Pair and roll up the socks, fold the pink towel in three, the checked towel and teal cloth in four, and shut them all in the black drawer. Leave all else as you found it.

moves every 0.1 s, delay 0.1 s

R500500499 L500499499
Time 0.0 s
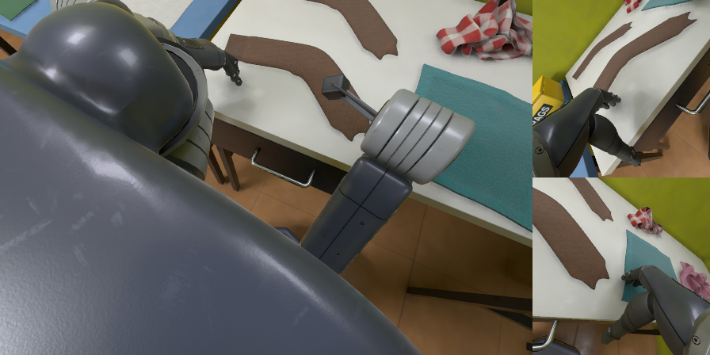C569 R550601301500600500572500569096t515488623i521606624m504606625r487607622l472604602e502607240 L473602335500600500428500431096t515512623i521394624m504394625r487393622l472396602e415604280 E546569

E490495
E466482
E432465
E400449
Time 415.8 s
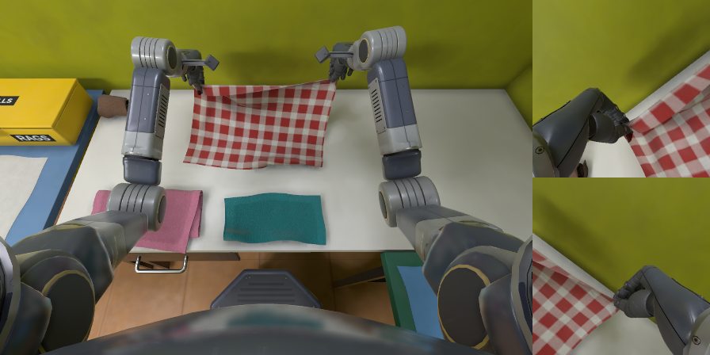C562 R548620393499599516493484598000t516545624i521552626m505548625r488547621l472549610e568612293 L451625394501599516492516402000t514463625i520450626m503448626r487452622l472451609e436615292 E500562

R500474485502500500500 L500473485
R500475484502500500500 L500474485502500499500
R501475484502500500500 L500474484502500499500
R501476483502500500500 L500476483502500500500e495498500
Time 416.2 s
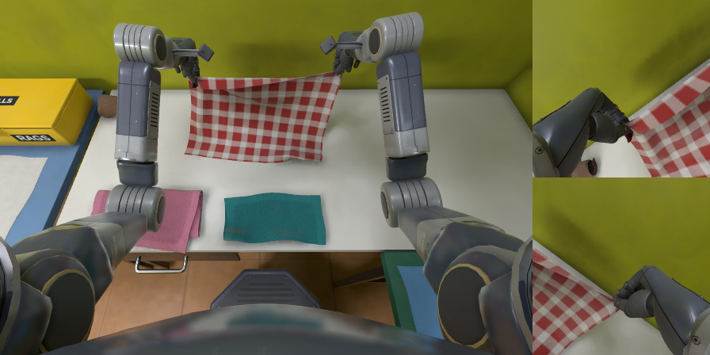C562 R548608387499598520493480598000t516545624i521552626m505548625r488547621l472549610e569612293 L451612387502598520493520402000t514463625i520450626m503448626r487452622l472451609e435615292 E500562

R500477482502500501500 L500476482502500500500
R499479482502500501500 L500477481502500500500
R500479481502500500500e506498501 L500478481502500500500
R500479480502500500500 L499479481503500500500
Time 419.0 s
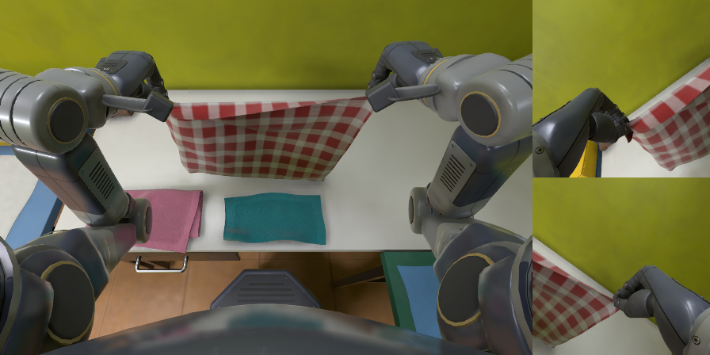C562 R548580334498594534494466594000t516545624i521552626m505548625r488547621l472549610e581611289 L451583334502594534493534406000t514463625i520450626m503448626r487452622l472451609e429618287 E500562

R499499499
hold
hold
hold
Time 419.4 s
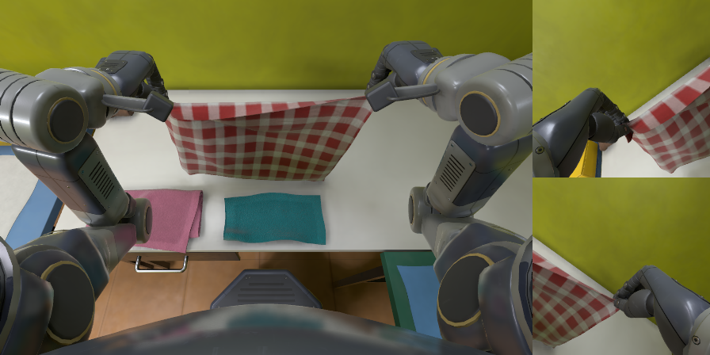C562 R548580334498594534494466594000t516545624i521552626m505548625r488547621l472549610e581611289 L451583334502594534493534406000t514463625i520450626m503448626r487452622l472451609e429618287 E500562

hold
hold
hold
hold
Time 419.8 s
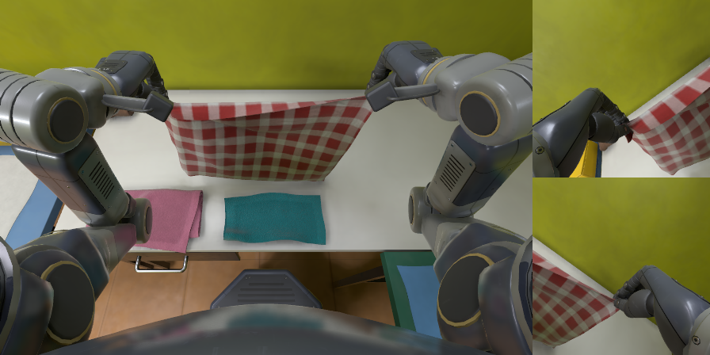C562 R548580334498594534494466594000t516545624i521552626m505548625r488547621l472549610e581611289 L451583334502594534493534406000t514463625i520450626m503448626r487452622l472451609e429618287 E500562

hold
hold
hold
hold
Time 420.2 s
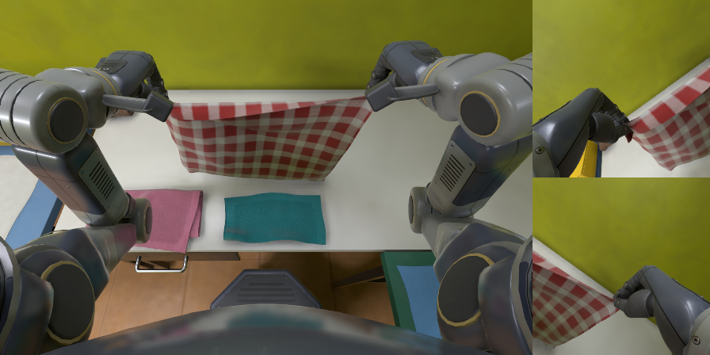C562 R548580334498594534494466594000t516545624i521552626m505548625r488547621l472549610e581611289 L451583334502594534493534406000t514463625i520450626m503448626r487452622l472451609e429618287 E500562

hold
hold
hold
hold
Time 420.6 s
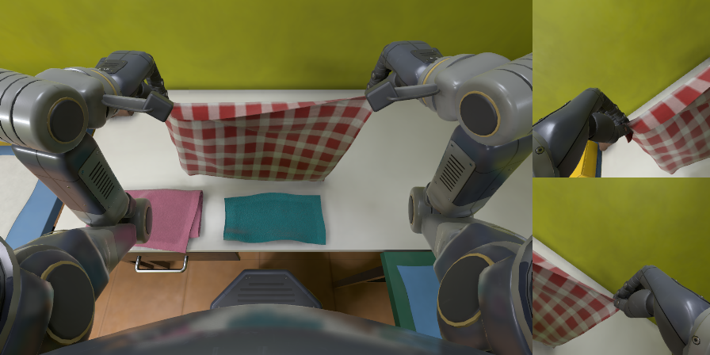C562 R548580334498594534494466594000t516545624i521552626m505548625r488547621l472549610e581611289 L451583334502594534493534406000t514463625i520450626m503448626r487452622l472451609e429618287 E500562

hold
hold
hold
hold
hold
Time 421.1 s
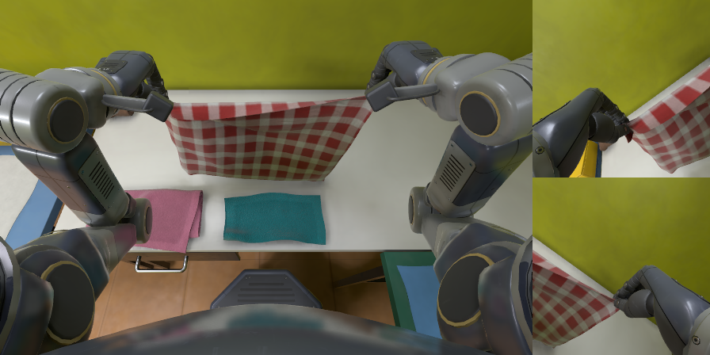C562 R548580334498594534494466594000t516545624i521552626m505548625r488547621l472549610e581611289 L451583334502594534493534406000t514463625i520450626m503448626r487452622l472451609e429618287 E500562

hold
hold
R500501502 L500503503
R500502506499500500500 L500506507499500500500
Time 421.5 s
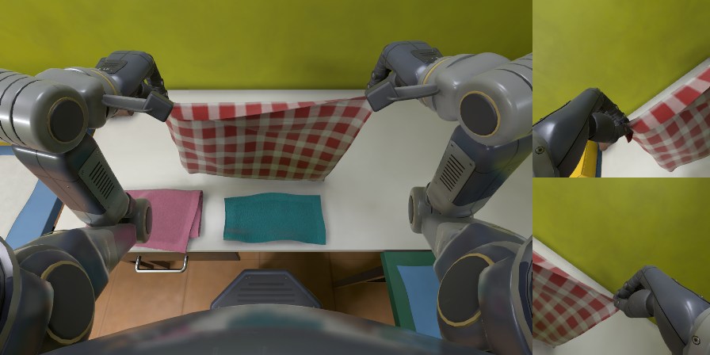C562 R548580334498594534494466594000t516545624i521552626m505548625r488547621l472549610e581611289 L451583334502594534493534406000t514463625i520450626m503448626r487452622l472451609e429618287 E500562

R500504512497500500500 L500510512497500500500
R500505516497500500500 L500512516496500500500
R500506518497500500500 L500514518496500500500
R499506518497500500500 L500513518497500500500
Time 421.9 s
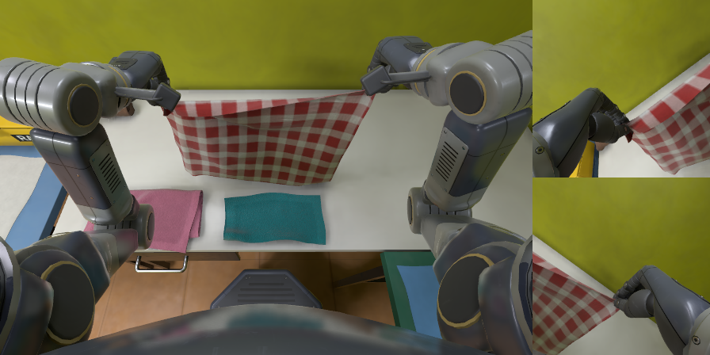C562 R548582341498596529494471595000t516545624i521552626m505548625r488547621l472549610e580611289 L451589341502596529493529404000t514463625i520450626m503448626r487452622l472451609e430620284 E500562

R499506519497500499500 L500512518497500500500
R500506519497500499500 L499511519497500500500
R500506519497500500500 L499511520498500500500
R500506520498500500500 L500510520498500501500
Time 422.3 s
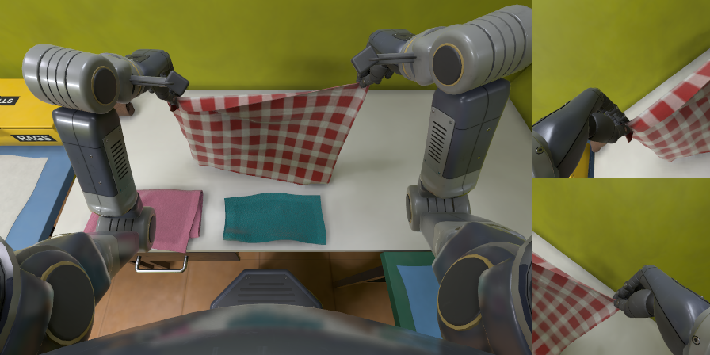C562 R548585350498597524493476597000t516545624i521552626m505548625r488547621l472549610e580610291 L451595350502597524493524403000t514463625i520450626m503448626r487452622l472451609e431620283 E500562

R500506520498500500500 L500511519497500501500
R500507519498500500500 L500510519498500500500
R500508519498500500500 L500510519499500500500
R500509519 L500511519499500500500
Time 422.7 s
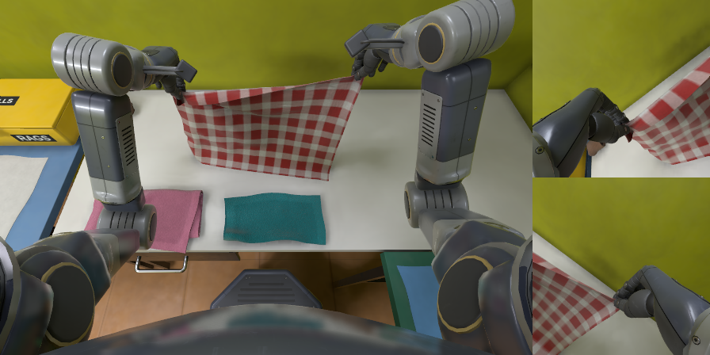C562 R548588358498598521493479598000t516545624i521552626m505548625r488547621l472549610e579609292 L451599358501598521493521402000t514463625i520450626m503448626r487452622l472451609e431620284 E500562

R499510519499500500500 L500512519499500500500
R499511519 L500512519499500500500
R500511519499500500500e501498502 L500511519499500500500
R500511518 L500512518
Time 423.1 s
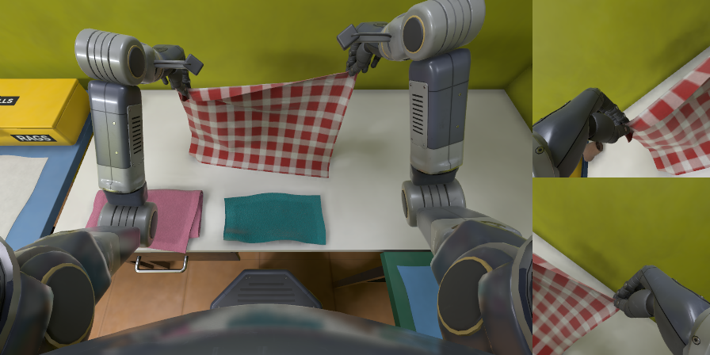C562 R548594368498598518493482598000t516545624i521552626m505548625r488547621l472549610e578609293 L451605368501598518493518402000t514463625i520450626m503448626r487452622l472451609e432619286 E500562

R501512517 L500512518500500500500
R500513517499500500500 L500513517499500500500
R500514517 L499513517
R499514517 L499514517
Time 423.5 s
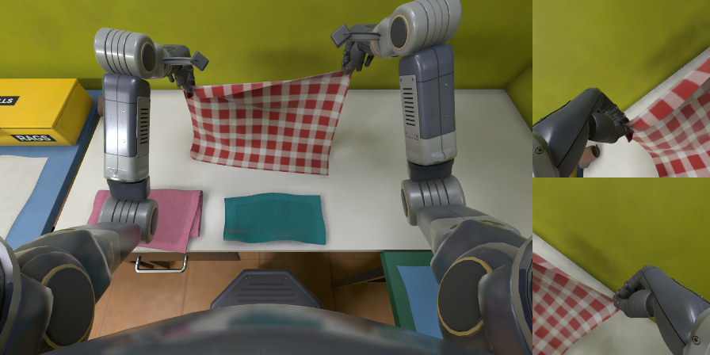C562 R548600376498599517493483598000t516545624i521552626m505548625r488547621l472549610e577609293 L451611376501599517493517402000t514463625i520450626m503448626r487452622l472451609e432618288 E500562

R499515516 L500515516500500500500
R500515515 L500515516
R501515515500501499500 L500515516
R500515516 L500516515500500500500
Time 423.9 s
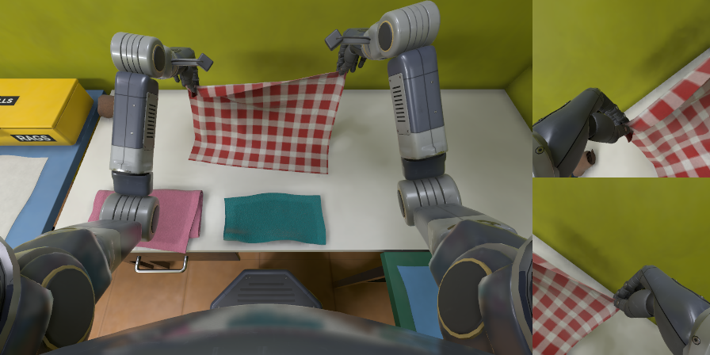C562 R548607383499599516493484598000t516545624i521552626m505548625r488547621l472549610e576609293 L451618384501599516493516402000t514463625i520450626m503448626r487452622l472451609e433617289 E500562

R499515516500500500500 L500516515
R500515516 L500515516500500500500
R500515515499500500500 L500515516
R500516515 L500516515500500500500
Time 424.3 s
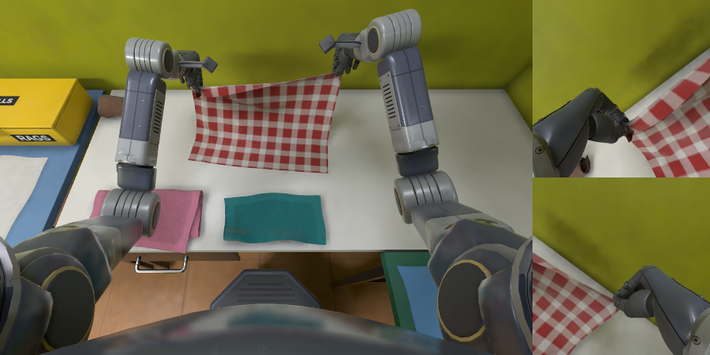C562 R548614391499599515493485599000t516545624i521552626m505548625r488547621l472549610e574608295 L451625391501599515493515401000t514463625i520450626m503448626r487452622l472451609e433616291 E500562

R500516515 L500516515
R500516515 L499515515500500500500
R500514513500500500500 L499514513499500500500
R499512511 L500512511
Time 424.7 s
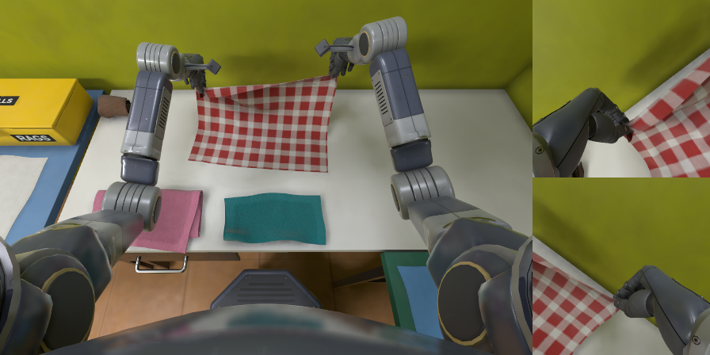C562 R548621397499599514493486599000t516545624i521552626m505548625r488547621l472549610e573607297 L451633398501599514493514401000t514463625i520450626m503448626r487452622l472451609e434614293 E500562

R500508508 L501508507
R500505504 L500505504
hold
R500500499
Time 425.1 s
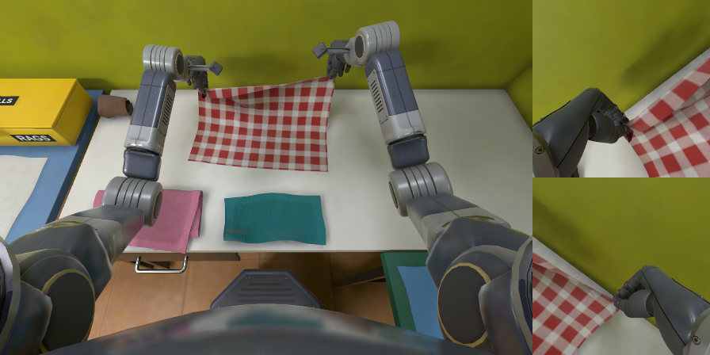C562 R548624400499599514493486599000t516545624i521552626m505548625r488547621l472549610e572607297 L451636401501599514493514401000t514463625i520450626m503448626r487452622l472451609e434613295 E500562

L500499499
L500500499
hold
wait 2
R499499494500501500500 L499499498
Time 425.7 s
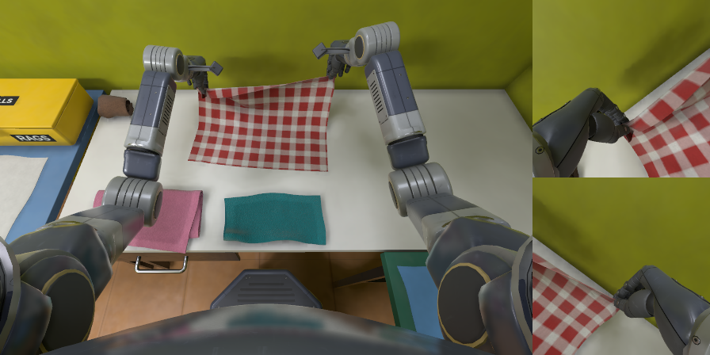C562 R548624400499599514493485599000t516545624i521552626m505548625r488547621l472549610e572607297 L451636401501599514493514401000t514463625i520450626m503448626r487452622l472451609e434613295 E500562

R498499489 L498500496500501500500
R497500482501502500500e503508490 L497501494500502500500
R497500477501503500500 L497502493500502500500
R497500476501503500500 L497503491500502500500
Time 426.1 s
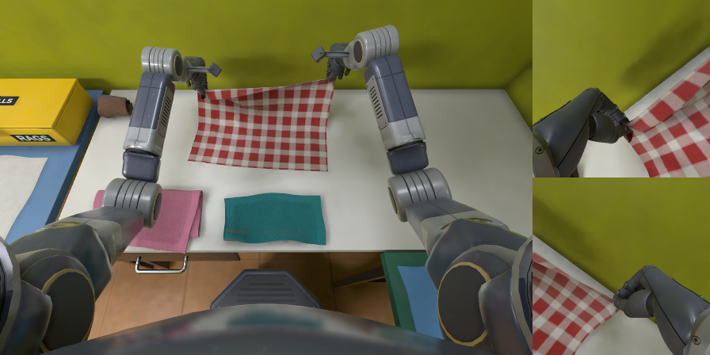C562 R547625395499599515496485599000t516545624i521553626m505548625r488547621l472549610e573611292 L450636399501599514491514401000t514463625i520450626m503448626r487452622l472451609e434614293 E500562

R497501477501503500500 L497503491500502500500
R497502479502503500500 L497504491500502500500
R497503480503502500500 L498506490500502500500
R498507480505501500500 L498507489
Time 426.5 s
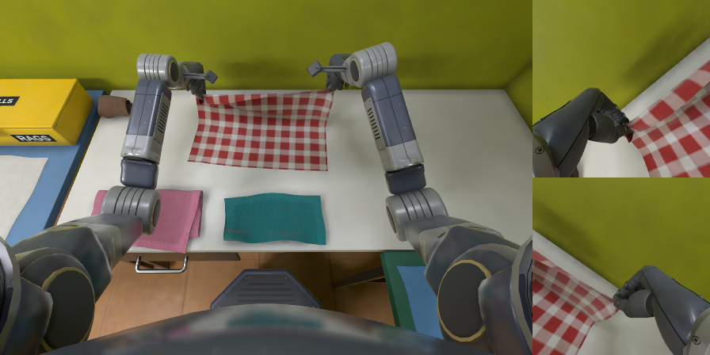C562 R546625387500598518499482598000t516545624i521552626m505548625r488547621l472549610e572616287 L449638396502599514488514402000t514463625i520450626m503448626r487452622l472451609e433616291 E500562

R498511481506501500500 L499508489500501500500
R498515481505501500500 L499509488
R499517482505501500500 L498511487
R498519483506500500500 L498511487e497507488
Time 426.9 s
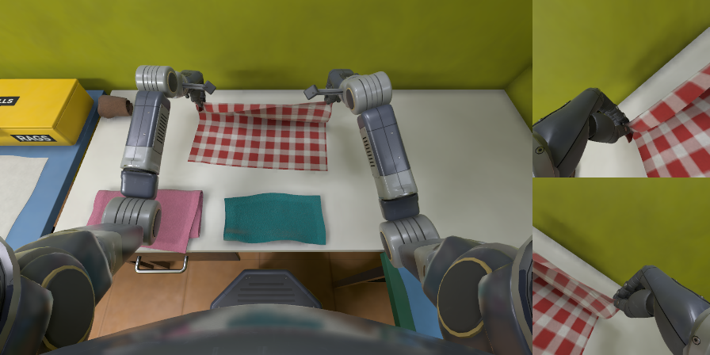C562 R545631378500597526501474596000t516545624i521552626m505548625r488547621l472549610e568625272 L449642391502599514487514402000t514463625i520450626m503448626r487452622l472451609e433620284 E500562

R498519482506500500500 L499511487500501500500
R499517482506501500500 L499510487
R499515482506501500500 L499509488500501500500
R498515482506501500500 L499508488499501500500
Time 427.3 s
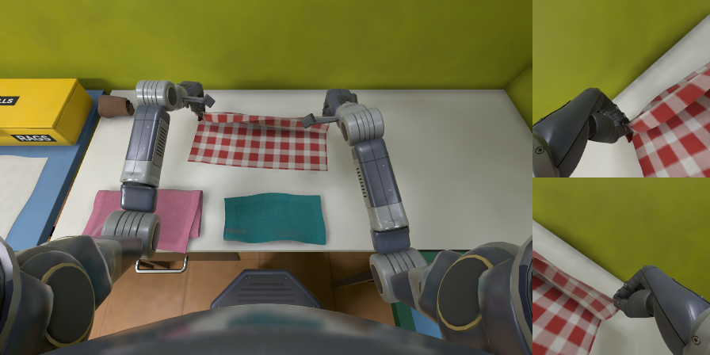C562 R544639371501594535502465594000t516545624i521552626m505548625r488547621l472549610e562631257 L448647386502599514486514402000t514463625i520450626m503448626r487452622l472451609e433623279 E500562

R498515482506501500500 L499508488
R498515481506500500500 L499508488499500500500
R499515481506500500500 L499508487498501501500
R499515481506501500500 L499507487
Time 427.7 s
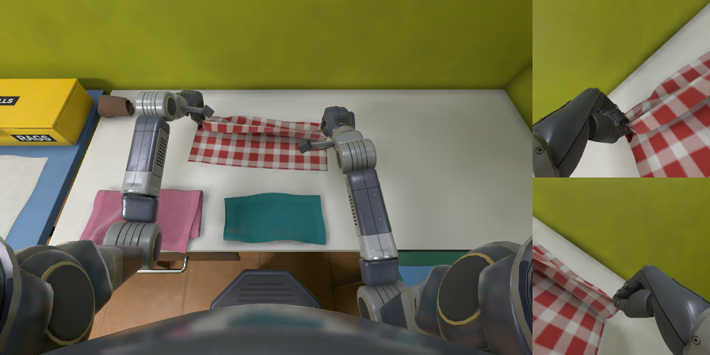C562 R544644365501591542502458591000t516545624i521552626m505548625r488547621l472549610e555632245 L448651382502599513485513402000t514463625i520450626m503448626r487452622l472451609e433625276 E500562

R499514481506501500500 L499508488
R499514481505500500500 L499507488499500500500
R499514481505500500500 L499506488498500500500
R498514481505500500500 L499506488497500500500
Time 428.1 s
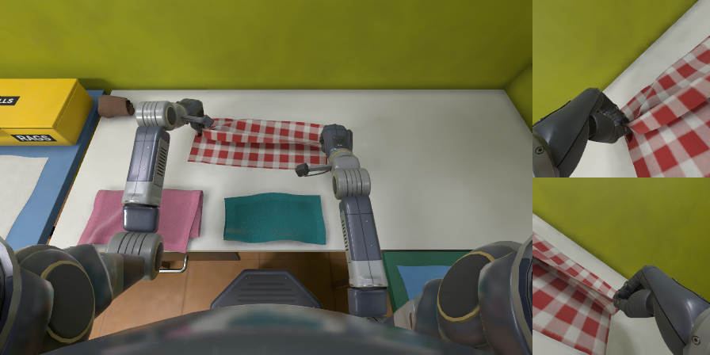C562 R543651357501587550503450587000t516544624i521552626m505548625r488547621l472549610e546631232 L447654377502599511484511402000t514463625i520450626m503448626r487452622l472451609e434627271 E500562

R498513481505500500500 L499506488497500500500
R499512483505500500500 L499505489498500501500
R500511485504500500500 L500504490498500501500
R500508488 L500503492
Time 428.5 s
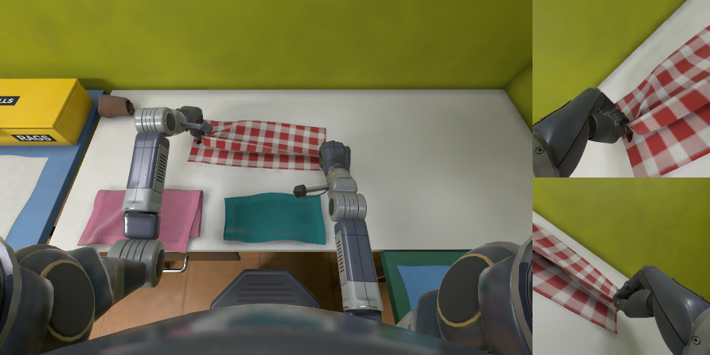C562 R542656350502582557503443582000t516544624i521552626m505548625r488547621l472549610e540627221 L447657372501600507484507401000t514463625i520450626m503448626r487452622l472451609e435628268 E500562

R500504492502500500500 L500502495499500500500
R500501496
hold
hold
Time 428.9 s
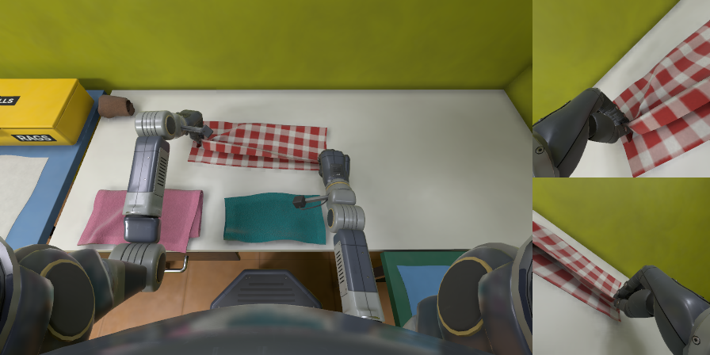C562 R542659346502581559503441581000t516544624i521552626m505548625r488547621l472549610e540626218 L447658370501600505484505401000t514463625i520450626m503448626r487452622l472451609e436629267 E500562

hold
R500500499 L500501497
R500500498 L500503496499500500500
R500501496 L499505495
R501501495 L499506494499499500500
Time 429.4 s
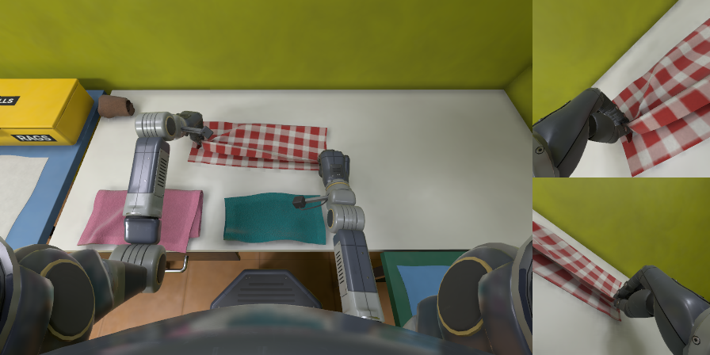C562 R542659346502581559503441581000t516544624i521552626m505548625r488547621l472549610e540626217 L446659369501600504484504401000t514463625i520450626m503448626r487452622l472451609e436629266 E500562

R501501495 L499506493498499500500
R501501496 L499505494
R500501497 L499504495499500501500
L500503497
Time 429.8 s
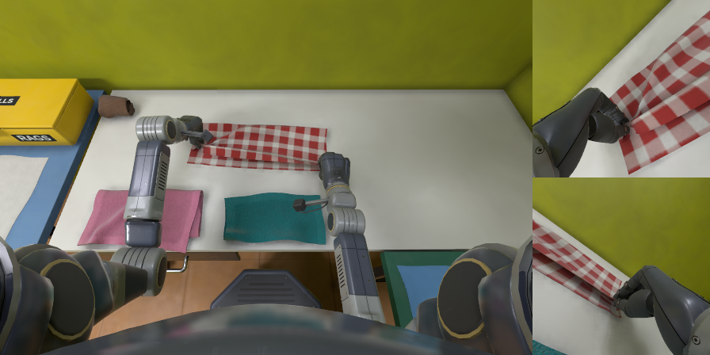C562 R542660344502581559503441581000t516545624i521552626m505548625r488547621l472549610e540625216 L446662366501600502485502401000t514463625i520450626m503448626r487452622l472451609e436629264 E500562

hold
hold
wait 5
L500501497t504468486i499516493m501508496r500498500l499498500
L500501496t502488495i501499499m501495499r500492500l498490501
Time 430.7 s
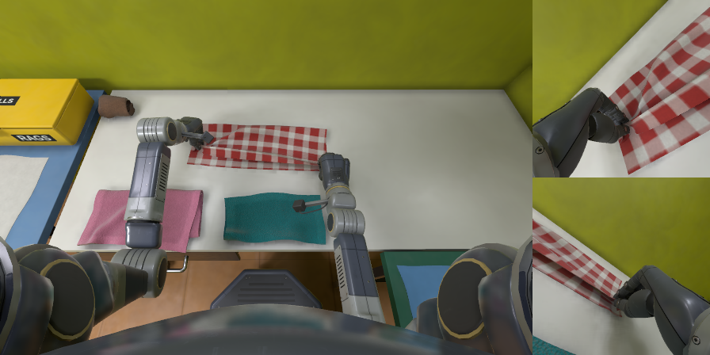C562 R542660344502581559503441581000t516545624i521552626m505548625r488547621l472549610e540625216 L446662366500600502485502401000t514463625i520450626m503448626r487452622l472451609e437629264 E500562

L500501495t501511499i500481501m501482500r498473502l498479501
L500501495t500520499i500476500m501478499r499474500l500478500
L500500496t500524500i499477499m500479499r501482499
L500500497t500517500i499482498m500485499l501490499
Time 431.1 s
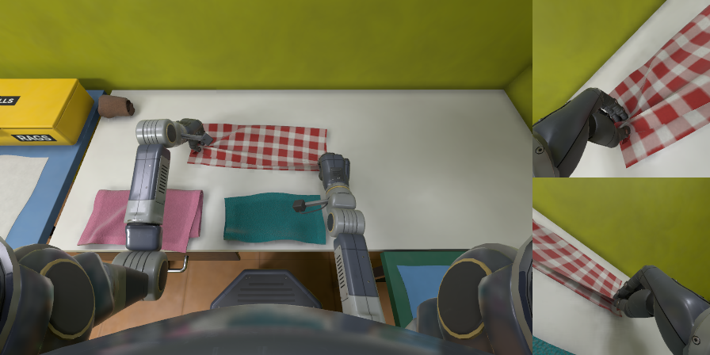C562 R542660344502581559503441581000t516545624i521552626m505548625r488547621l472549610e540625216 L446663365500600502485502401029t515474624i522431626m504429625r486427623l471429610e437630263 E500562

L500500496t500511499i499492498m500495500l501494499
L500500496t500507500i500501500m500501501
R501500499 L500500496t500498500i500501501m500499501r500501500l501500500
L499500496t500487500i500504501m500499500
